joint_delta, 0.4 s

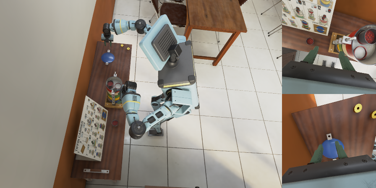R joints 113 43 -111 47 105 -74 -89, 618 -472 104, 0 1 -100, -100 -2 0, 40. L joints 119 46 -89 130 74 -89 -96, 448 169 242, 37 0 -93, 0 -100 0, 67. Torso joints 431. Base. Camera 383 841 1586, -7 -47 -88, -99 -4 10

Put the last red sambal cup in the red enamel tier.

R494497500494501502497500 L437630453476451590368500 T502 B500500500
